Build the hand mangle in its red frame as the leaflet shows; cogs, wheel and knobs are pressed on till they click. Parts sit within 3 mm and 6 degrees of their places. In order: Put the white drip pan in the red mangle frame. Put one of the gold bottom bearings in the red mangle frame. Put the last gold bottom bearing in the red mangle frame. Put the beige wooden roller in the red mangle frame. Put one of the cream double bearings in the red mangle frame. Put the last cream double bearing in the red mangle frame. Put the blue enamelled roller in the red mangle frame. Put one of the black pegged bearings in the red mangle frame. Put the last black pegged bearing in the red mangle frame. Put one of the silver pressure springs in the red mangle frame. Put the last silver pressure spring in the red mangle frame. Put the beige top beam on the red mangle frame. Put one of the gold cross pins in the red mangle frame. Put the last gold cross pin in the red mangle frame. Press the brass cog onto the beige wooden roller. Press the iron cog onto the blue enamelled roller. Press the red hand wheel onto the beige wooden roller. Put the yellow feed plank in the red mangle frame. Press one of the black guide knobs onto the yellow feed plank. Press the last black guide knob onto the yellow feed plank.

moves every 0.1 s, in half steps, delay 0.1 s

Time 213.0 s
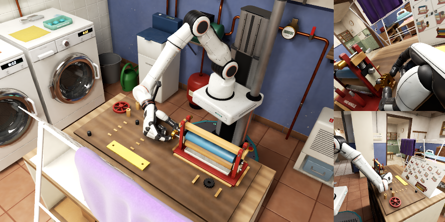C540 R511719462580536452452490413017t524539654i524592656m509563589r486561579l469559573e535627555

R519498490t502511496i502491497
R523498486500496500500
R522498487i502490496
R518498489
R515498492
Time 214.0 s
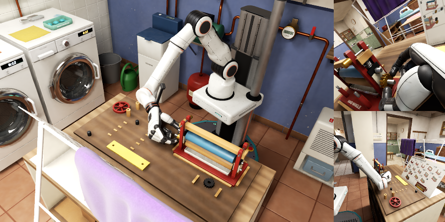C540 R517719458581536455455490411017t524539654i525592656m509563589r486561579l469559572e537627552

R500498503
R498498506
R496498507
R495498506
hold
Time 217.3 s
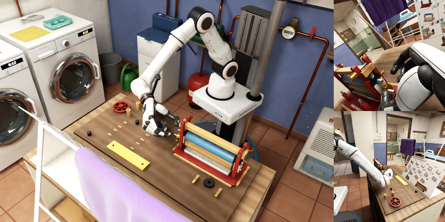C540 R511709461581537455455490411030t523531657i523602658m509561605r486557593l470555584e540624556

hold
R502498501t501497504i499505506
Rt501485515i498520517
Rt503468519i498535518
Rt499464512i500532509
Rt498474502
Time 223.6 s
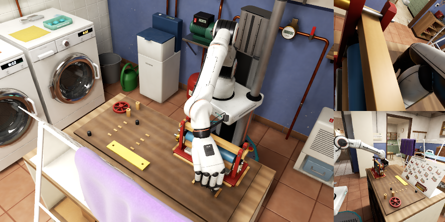C540 R543726408500600500527500404027t521533677i521600678m509562606r486557594l469555585e564627530

Rt499504500i499499500
Rt500506500i500496500
hold
Rt500507499i500495500
Ri500496500
Ri500495500
Rt500503499i500497499m500500499
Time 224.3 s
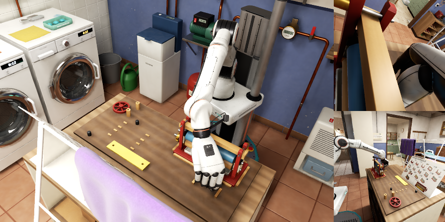C540 R543726408500600500527500404019t522538677i522595678m509562606r486557594l469555585e564627530

Rt500508498i501493498m500500495r500500496l501501497
Rt501512497i502489497l501501496
Rm500500495r500500496
Ri501488497m500500496r500500496l501501496
Rt500509498m500500496r499500496
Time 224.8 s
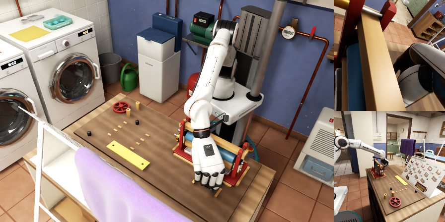C540 R543726408500600500527500404017t522540676i522595678m509562599r486557588l470557580e564627530

Rm500500496r499501496l500501497
R499500502m500500496r500501496l500501497
R488500490t501510498m500500496r500501496l500501497
R477500475m500500496r500501496l500501497
R471500467m500501496l500501497
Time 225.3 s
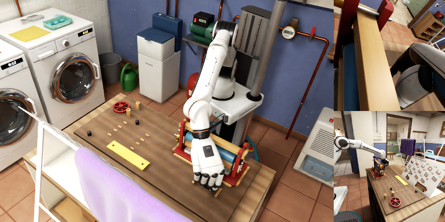C540 R541726406500600500527500404017t523539676i521594677m509563592r486558582l469559574e563629528

R470500464t499511498r499502498
R470498464
R472498465
R471498467i502490498m500501499r500502499
R472498468
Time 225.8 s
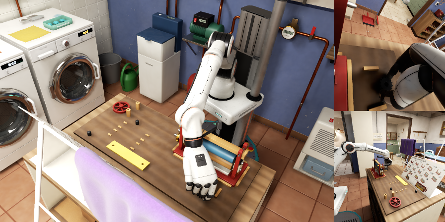C540 R533726396500600501527501404018t522539676i522594677m509564589r486560580l469559572e558639519

R483498480
hold
hold
hold
Rt500506499i500495499
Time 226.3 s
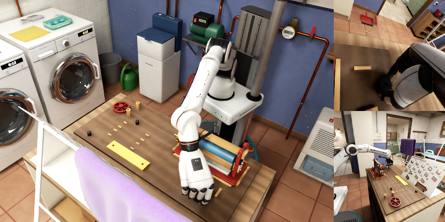C540 R531726393500600501527501404019t522539676i522594678m509564589r486561579l469559572e557641517

Rt500499500i500499500
Ri500501500
Rt500498500i500502500
R500500503500498500500t500498500i500502500
Rt500497500i500503500
Rt500496500i501504500
R500498503t500496500i501505500
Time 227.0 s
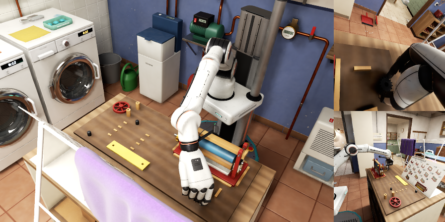C540 R531726393500600501527501404023t522536676i522596677m509564589r486561579l469559572e557642517

Rt500496500i500504500
hold
hold
Ri499502501m499497517r500496514l501496512
Rt500503500i499500501m499497516
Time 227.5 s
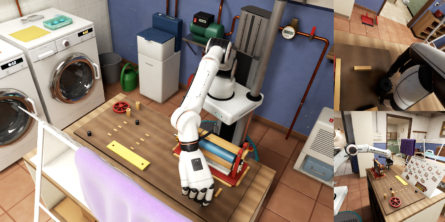C540 R531726393500600501528501404028t522532676i522600677m509562593r486559583l469557575e557642517

Rt500508499i500496499m500499509r500498508l501498507
R499492502t499500500i499501500m500501503r500500503l501500502
R499480502
R500470503499502502500t500496501
R500468503l500500501
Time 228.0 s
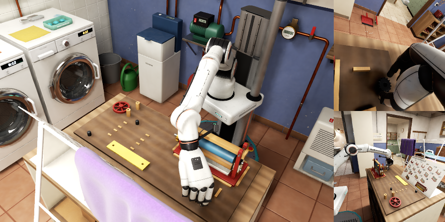C540 R531723393500600500527500404027t521533676i521601678m509562605r486557594l470555584e557641517

R500476503500502500500i500499500
R500488503
hold
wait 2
Rt500498500i500502501
Rt500488502i499514503
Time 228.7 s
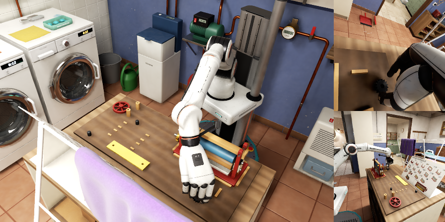C540 R531720393500600500526501403028t521532677i522602678m509562605r486557594l470555585e557640518

Rt500472502i499528502
Rt500461499i500538497
Rt500467497i501528496
Rt500480496i501517496
hold
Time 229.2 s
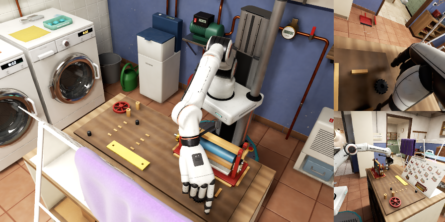C540 R531720393500600500526501403096t521487676i521646677m509562605r486557594l470555585e557640518

hold
hold
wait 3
R500496503497506503500t500509502i500490502
R500496503498510506500t500514502i500484502
R502494504498512506500t500516501i500484501
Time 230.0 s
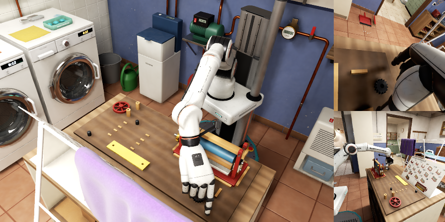C540 R531720393498600500523500403091t521490676i522642678m509562605r486557594l470555585e559638519

R500496503499512504500t500511500i500488500
R500496503500512506500t500509500i500488500
R500498503499514507500t500511500i500487500
R503496503499516507500t500511500i500488499
R502492504499516507500t500510500i500488491
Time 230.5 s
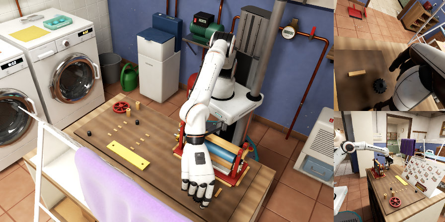C540 R530720393493600500511500401058t521510677i522618678m509562605r486557594l470555585e562635521

R500494503501516508500t501508499i501488483
R500494503499516510500t500509494i501492485
R503494503499516510500t500510486i501497491
R502494504501516508500t500509483i500498495
R502496501501516508500t500504490
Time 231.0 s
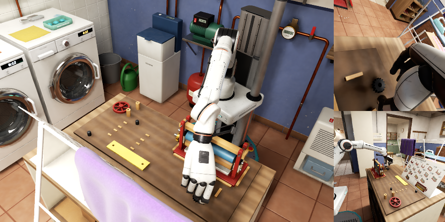C540 R530718393486599501496500400034t522527667i523602659m509562605r486557594l470555585e566632523

R502496501501516508500t500502495i500499499
R500496503501516508500t500502501i501497499m500500499r500500499l500500499
R500494503502516510500t501500498i500501500m500500501r500499500l501500500
R500496503502516510500t500502499i500499500m500499500r500500499
R502498501502516510500t501500496i500502501m500500501r500500501
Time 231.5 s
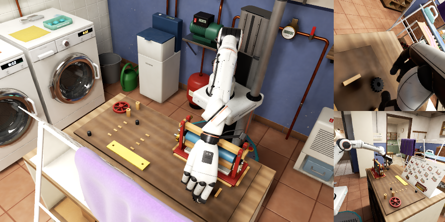C540 R530718393480598505480501402029t523531659i523601657m509562606r486557594l470555584e570632522

R502500501502516510500
R500498500503516508500i500501500
R502500501502516507500
R500502503502516507500
R500502503503514508500
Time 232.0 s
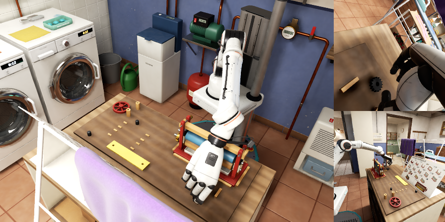C540 R530719393475596510465501406029t523531655i523602657m509562606r486557594l470555585e572634519

R500500500502512507500
R502502501502510507500
R499502502503510505500
R500502503503510505500
R500502503502510504500
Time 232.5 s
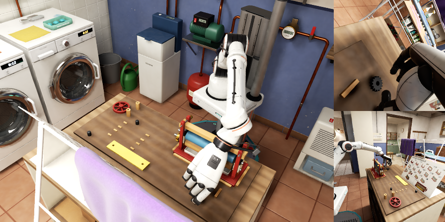C540 R529719393471594515454501411029t523531655i523602657m509562606r486557594l470555585e574637516

hold
hold
hold
R500510503
R502522504500502500500
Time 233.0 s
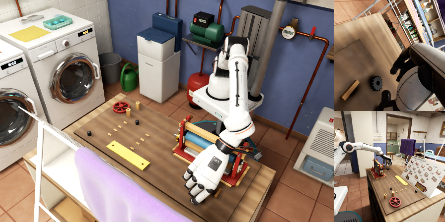C540 R529721393470594517452500413029t523531655i523602657m509562606r486557594l470555585e575638515

R503528505
R503526503
R500524503
R500522503
R500520503
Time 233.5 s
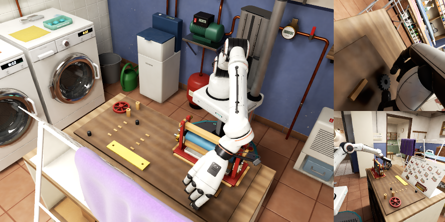C540 R530728394470594517451501413029t523531655i523602657m509562606r486557594l470555585e575640513

R500518503
R500510503
R500502503
hold
Rt500501500
Rt500503499i500498500
Rt501509499i501492500
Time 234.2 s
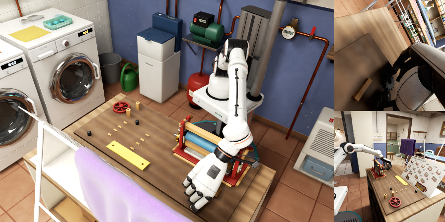C540 R530731393470594517451500413028t523532655i523601656m509562606r486557594l470555585e575640513

Rt501511499i501489500
Rt501505500i501494500
Rt500498500i500499500m500500499r500500499
Rt500500499i501497498m500500498r500500498l500501499
Rt500503498i501495498m500499495r500500496l500500496
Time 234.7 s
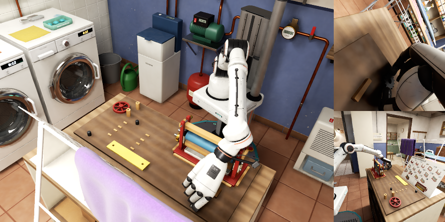C540 R529731393470594517451500413020t524537655i524596656m509562605r486557593l470555584e575640513

Rr500500496l501500496
Rt500504499i500494499m500500495r500500496l501501496
Rm500500495r500500496l501501496
Ri501495499m500500496r500500496
Rt501505499i501495499m500500496r500501496l500501497
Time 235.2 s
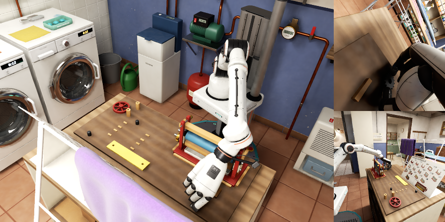C540 R529731393470594517451500413018t524538654i524594656m509561597r486557587l471556578e575640513

Rm500500496r500501496l500501497
R500496506m500500496r500501496l500501497
R501474508500502497500m500501496r499501496l500501497
R496444517498502493500
R486414538493506478500t500504499m500502498r499502498l500501498
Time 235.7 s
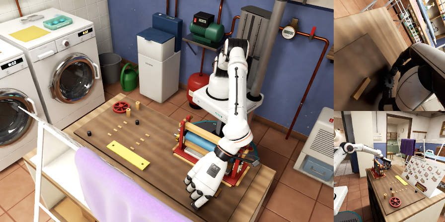C540 R529726395472595517450501413018t524538654i524594656m509562591r486558581l469558573e574638515

R478402563487510463500t500505498m500502498l500501499
R470400577484512454500r500502499
R470406583482512450500r500502499
R469414584482512447500
R469420587482514447500
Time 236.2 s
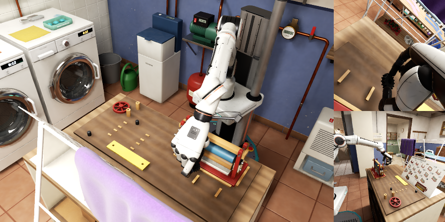C540 R525702413512599503443509418019t524539654i524594656m509564589r486561579l469559572e568621538

R471426589479514448500
R471434589479514448500
R471442589478512449500
R471450589478512449500
R472460590475512449500
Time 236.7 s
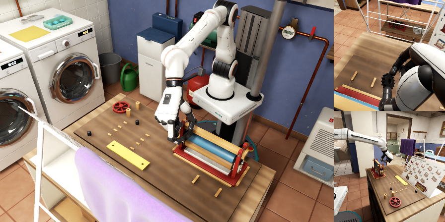C540 R519685435554582479440520423019t524539654i524594656m509564589r486561579l469559572e566614558

R474472588474512451500
R475488590474512451500
R478506587474512451500
R480538575474510456500
R482570564478508465500
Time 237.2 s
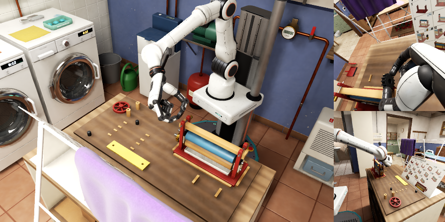C540 R514683456577545454440525424019t524539654i524594656m509564589r486561579l469559572e564612567

R490596542486504477500
R496608523495502488500
R501594508500500494500
R500570503
R502532501
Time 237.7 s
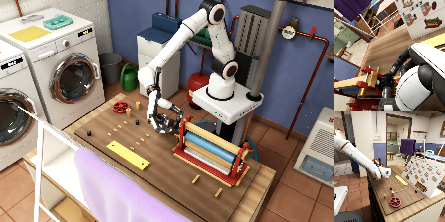C540 R513706461580532450442527423019t524539654i524594656m509564589r486561579l469559572e551617561

R503510503
hold
hold
hold
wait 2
Rt502504499
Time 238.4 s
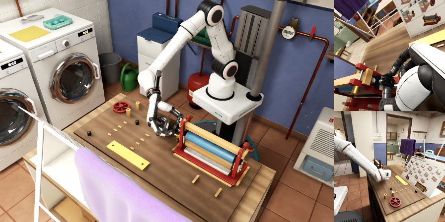C540 R513708462580533450441527424019t524539654i524594656m509564589r486561579l469559572e551617561

hold
R502498501
hold
hold
hold
R504502498493500499500
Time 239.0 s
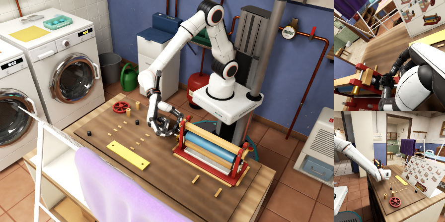C540 R513708462580533450441527424019t525538654i524594656m509564589r486561579l469559572e551617561

R505506497487502497500
R505506497490502496500
hold
R503496500
hold
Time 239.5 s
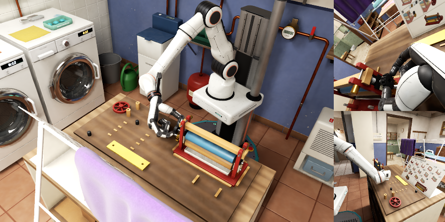C540 R514709460580529448441523423019t525538654i524594656m509564589r486561579l469559572e549618560

hold
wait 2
R504498501
R507498498
R507498498
R507498498
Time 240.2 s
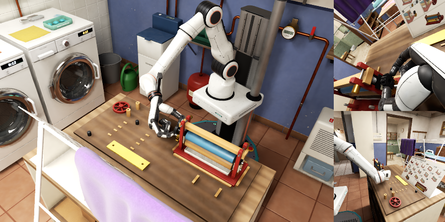C540 R515709460580528447441523423019t525538654i524594656m509564589r486561579l469559572e549618560

hold
R504498498
hold
hold
hold
R500498503
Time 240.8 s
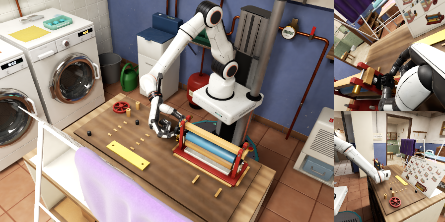C540 R515709460580528447441523423020t525538654i524594656m509564589r486561579l469559572e549618560

R498498506
R496498507
R495498506
R496498505
hold
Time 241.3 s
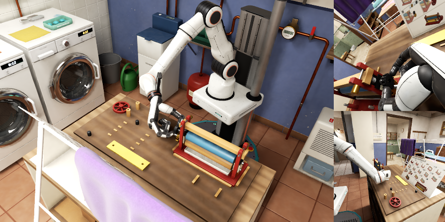C540 R514709460580529448441523423020t525538654i524594656m509564589r486561579l469559572e549618560

hold
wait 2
R500496503500500497500
R500496503500498497500
R502498501
R503498500
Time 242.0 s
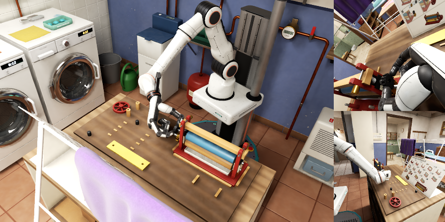C540 R514708461581527448442524422020t525538654i524594656m509564589r486561579l469559572e548619560

R503498500
hold
R502498501
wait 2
R503498500
R507498498
R508498497
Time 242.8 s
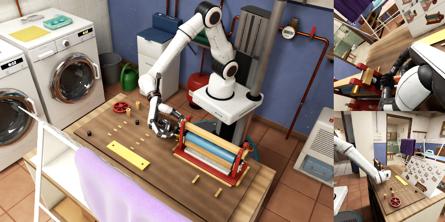C540 R515708460581527448442524422020t525538654i524594656m509564589r486561579l469559572e548619560

R508498497
hold
hold
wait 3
R500498503
R498498506
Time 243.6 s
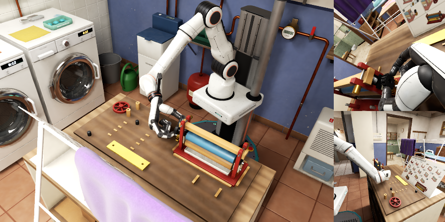C540 R515708460581527448442524422020t525538654i524594656m509564589r486561579l469559572e549619560

R495498506
R495496506
hold
R500498503
hold
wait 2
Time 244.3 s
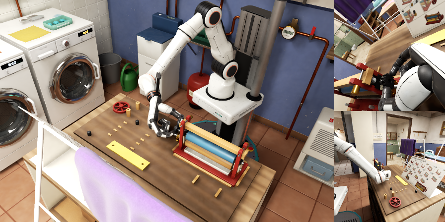C540 R514708460581527448442524422020t525538654i524594656m509564589r486561579l469559572e548619560

R500498503498500499500
R499498502498502499500
R500498500
R504498498
hold
hold
